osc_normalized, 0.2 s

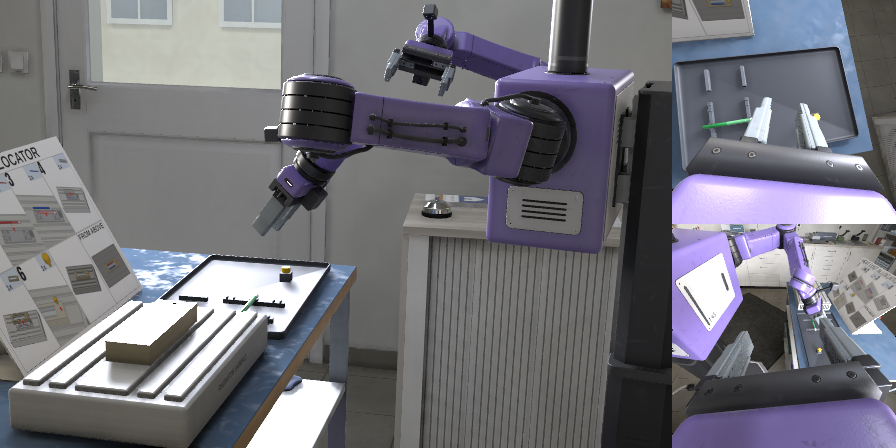R 356 -205 1220, -9 94 -32, 96 17 22, 94. L 515 99 990, 62 -6 -79, -12 -99 -1, 36. Camera -156 1518 1364, 35 -91 -23, -93 -37 2

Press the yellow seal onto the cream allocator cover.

[0.000, 0.000, 0.000, 0.000, 0.000, 0.000, -1.00, 0.004, -0.206, -0.118, 0.000, -0.002, -0.244, 0.23]
